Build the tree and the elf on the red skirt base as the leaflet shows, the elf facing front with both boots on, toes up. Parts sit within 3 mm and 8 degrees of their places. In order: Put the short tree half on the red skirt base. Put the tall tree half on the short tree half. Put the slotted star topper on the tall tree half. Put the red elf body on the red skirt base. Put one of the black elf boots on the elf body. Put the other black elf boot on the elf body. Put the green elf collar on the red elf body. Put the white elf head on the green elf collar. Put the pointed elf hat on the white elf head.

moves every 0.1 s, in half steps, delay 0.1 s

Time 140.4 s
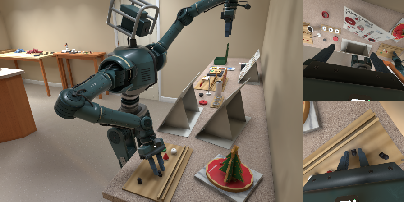C522 R504652422530590468426500432028e427566414 L605528551500600500457500410110e552503595

R500512500
R500504500500500500484
hold
hold
hold
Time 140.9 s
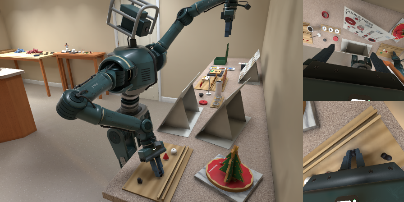C522 R504654422530590468426500432015e429566413 L604528551500600500457500410110e552503595

R500498500
R500486500
R503472501
R514472501
R533478502
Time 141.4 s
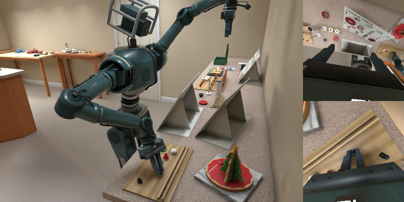C522 R504651422530590468426500432015e427566414 L604528551500600500457500410110e552503595

R559480508
R583480514
R598482521e613500481
R611484528e628496488
R615486535e632496500
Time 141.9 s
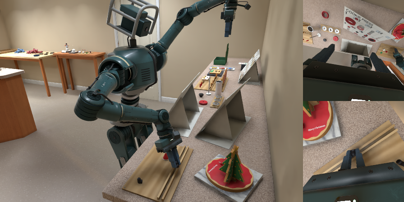C522 R525645426529590468426500432015e445566409 L604528551500600500457500410110e552503595

R615488539e628498512
R614490540499498498500e620504523
R613494543e613506531
R606498542e603506537
R598500537e591508541
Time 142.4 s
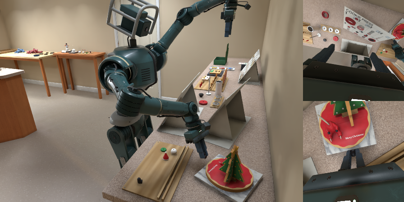C522 R556643437530590468427500432015e479566413 L604528551500600500457500409110e552503595

R580506524e570506536
R558510514e548508528
R532506505
R512504500
hold
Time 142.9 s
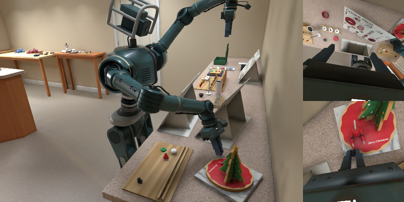C522 R572645442530590468427500432015e496568422 L605528551500600500457500410110e552502595

hold
hold
hold
R501508497
R503516494
R503518494
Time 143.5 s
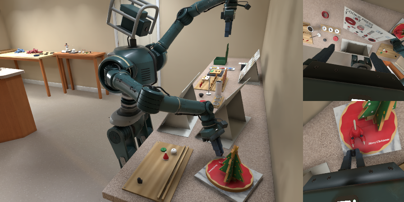C522 R572646442530590468427500432015e496568422 L604528551500600500457500410110e552503595

R503514494
R505508493
R507502492
R509500491
R510500492
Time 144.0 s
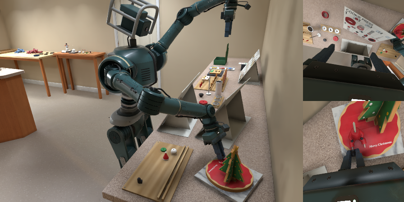C522 R574648440530590468427500432015e497570422 L604528551500600500457500410110e552503595

R508500493
R504500495
hold
R502500499
hold
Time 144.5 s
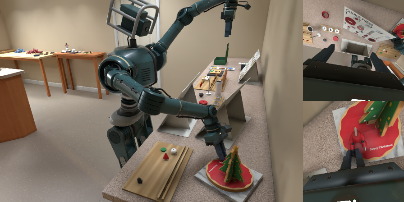C522 R575648438530590468427500432015e497570423 L604528551500600500457500410110e552503595

hold
R500500500500500500511
hold
hold
hold
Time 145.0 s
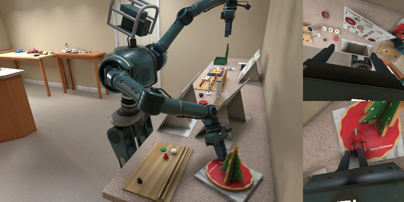C522 R575648438530590468427500432026e497570423 L604528551500600500457500410110e552503595

R500498500
R496484502
R491468505500498500500
R475462505500492500500
R455466497498486501500
R425476484497480499500
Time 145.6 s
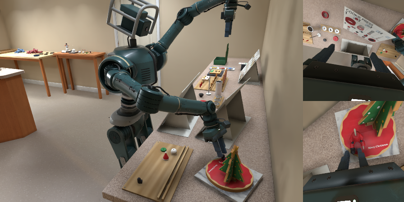C522 R573643439531590469429500430026e494567420 L605529551500600500457499410110e552503595

R401482475499474498500
R384490468499470498500e365484454
R379496464499468498503e351486466
R377500460499466498500
R377502459501466497500
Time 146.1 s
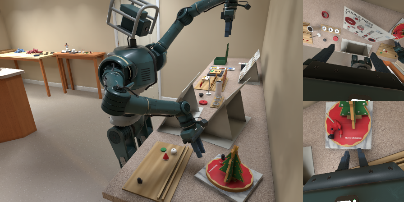C522 R546638432540588476448500414027e463563409 L604528551500600500457499410110e552503595

R377504460501466497500
R378506460499468498500
R376506461500470500500
R375506464502472499500
R379508467501478497500e380498589
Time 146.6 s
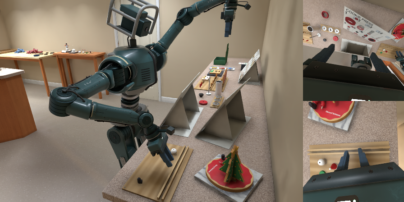C522 R512639421548587489477500403029e416565419 L604528551500600500457499410110e552503595

R385510470499484498500e403492585
R409514480e436488565
R435518486e463490541
R464514493
R486508496
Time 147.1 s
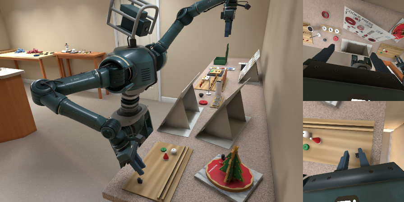C522 R485642414550586494489500401029e393563438 L604528551500600499457499409110e552503595

hold
R500502500
hold
hold
R499516498
R498532496
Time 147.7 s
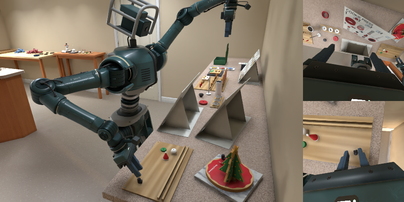C522 R483644414550587494489500401029e393562439 L604528551500600500457500410110e552503595

R498540496
R496540497
R497532499
R500522500
R500512500
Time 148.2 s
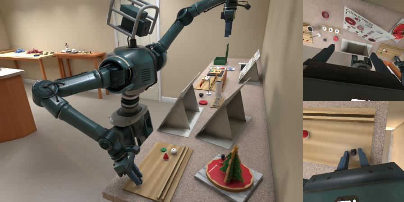C522 R483653413550587495489500401029e396563435 L604528551500600500457500410110e552503595

R500504500500500500483
R500500500
hold
hold
R500498500
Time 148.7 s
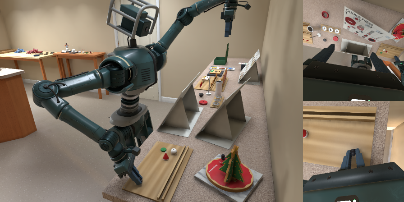C522 R483654413550587495489500401015e397563434 L604528551500600500457500410110e552503595

R500484500
R503472501500500500497
R516472505500502500500e495506507
R534478508500506500500
R561482512500514500500
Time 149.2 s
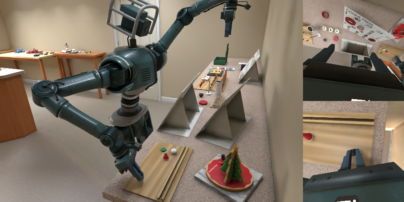C522 R485649414550587494487500401014e395563435 L604528551500600500457500410110e552503595

R585484517500520500500
R602486524498526501500
R612486525498532501500
R616486527497534499500
R617490529499536498500e661484432 Le500502500
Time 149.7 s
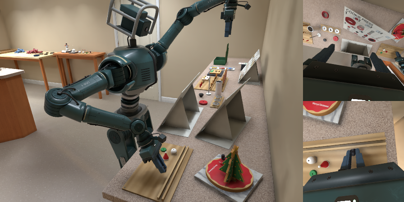C522 R511645420546587483466500406014e414567420 L604528551500600500457500409110e552503595

R616492532501536497500
R614494537502534499500
R615492535500534500500
R612494537500532500500e658502513
R609496536499528498500e643502526
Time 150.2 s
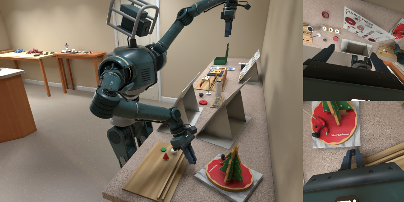C522 R543643429539587469438500422014e459565409 L604528551500600500457500410110e552503595

R601500533499522498500e619504533
R578506525500512500500
R556510515500504500500
R531510506
R513504502499500498500
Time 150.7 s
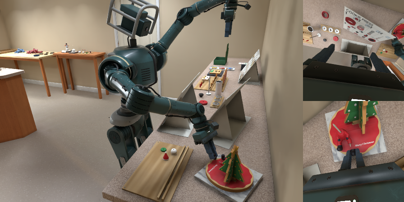C522 R564644436534587464427500431014e487566417 L605528551500600500457500410110e552503595

R504500500
hold
hold
hold
R502508499500502500500
R504514498500504500500
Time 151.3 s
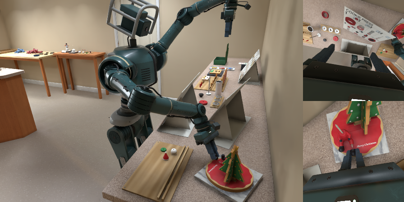C522 R565645436534586463427500432014e489567417 L604528551500600500457500410110e552503595

R506516499500506500500
R506514499
R508508493500502500500
R508502489
R509500488500498500500
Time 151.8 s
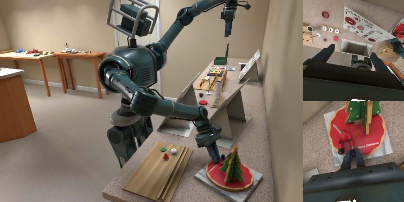C522 R567648435533587462425500434015e491569419 L604528551500600500457500410110e552503595

R509500488500494500500
R505500493500494500500
R502500495
R503500496500498500500
hold
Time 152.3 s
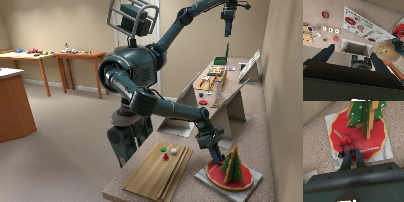C522 R568648432534587463427500432014e490569418 L604528551500600500457500410110e552503595

hold
R500500500500500500511
hold
hold
hold
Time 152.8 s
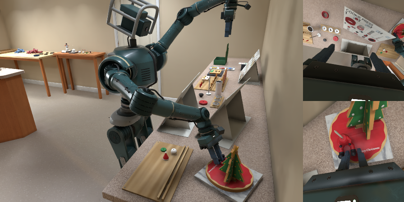C522 R568648432534587464427500431026e490569418 L605528551500600500457500410110e552503595

R500498500
R496484502500498500500
R490468508500492500500
R477464517500470500500e464472481
R461466528501446502500e438468470
R442472539501424502500e409476463
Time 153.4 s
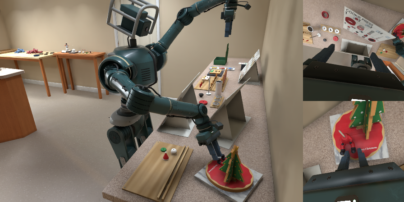C522 R566643434538586467435500424025e486565416 L605529551500600500457499410110e552503595

R425482551503410501519e394480469 Le499498498
R420492558503406501500e396480477
R421496560503406501500e405486486
R425500555501412502500e425486493
R430502550501418502500
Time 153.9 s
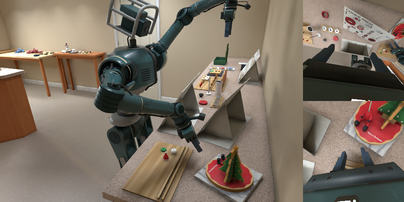C522 R547638447550587505510500400045e460560409 L604528551500600500457499410110e552503595

R430506548503420501500
R429508546503422501500e457514501
R425510546501420502500e462526498
R416512546501412502500
R416514542502412499500
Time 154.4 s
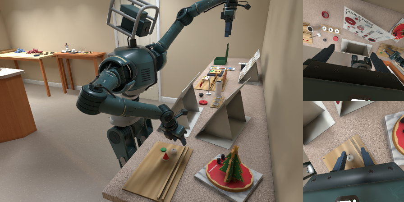C522 R527639460533587537575500434044e447562409 L604528551500600500457499410110e552503595

R426518532502420499500
R444518519501438502500
R473512508501466502500
R490506503500486500500
hold
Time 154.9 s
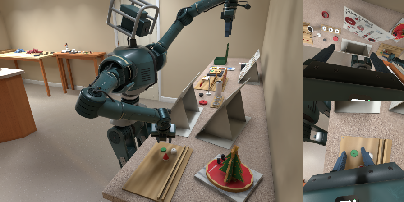C522 R510643468505586550599500490044e447564409 L605528551500600500457500410110e552503595

hold
hold
R500516500500502500500
R499532503
R497542504500502500500
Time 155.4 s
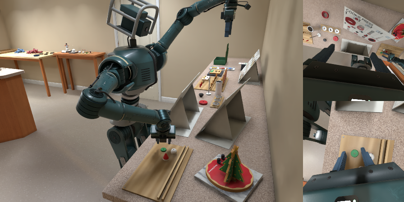C522 R510646468504587550600500491044e447564409 L604528551500600500457500410110e552503595

R497542504
R498534501
R500522500
R500512500
R500504500500500500482
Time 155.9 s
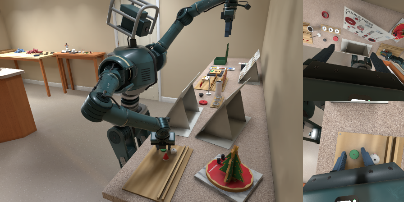C522 R510654469505586550600500491044e451567409 L604528551500600500457500410110e552503595

hold
hold
hold
R500496500
R502482499500504500500
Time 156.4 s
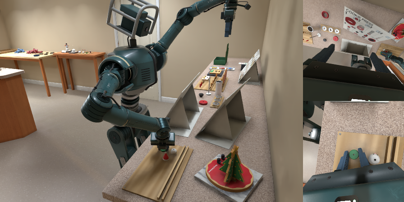C522 R510654469505586550600500491029e451567409 L604528551500600500457500410110e552503595

R506466499500510500500
R522454495500526500500
R544450485498546501500
R576446467498568501500
R601446451500586500500
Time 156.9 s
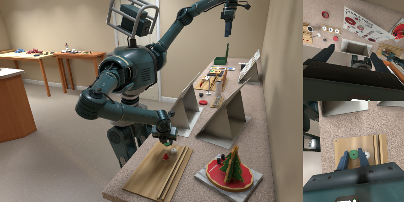C522 R517644466517587546594500465029e447565409 L604528551500600500457500410110e552503595

R609452440499594498500
R607460436499594498500
R606464432499592498500
R603468429500592500500
R602472428498596501500
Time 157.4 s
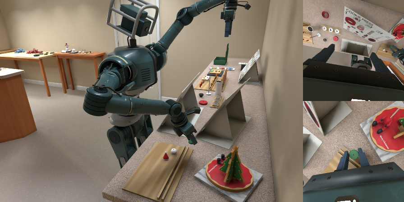C522 R545632449547587517535500406029e453562409 L604528551500600500457500410110e552503595

R605474426497600499500
R606476428497600499500
R600482433497596499500
R583492447497582499500
R565504464497566499500
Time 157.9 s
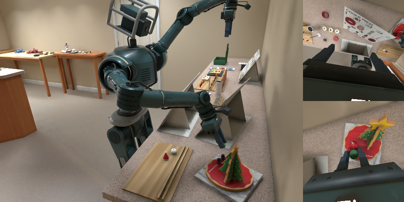C522 R573625430543587475448500414029e480561413 L605528551500600500457500410110e551503595

R537508480499542498500
R514508492499520498500
hold
R500504500498502501500
hold
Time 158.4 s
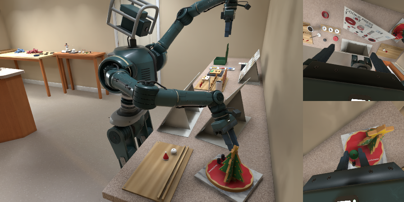C522 R580627427535586464427501431029e493563419 L604528551500600500457500410110e552503595

hold
R498510501
R498520501
R501522502
R501522502
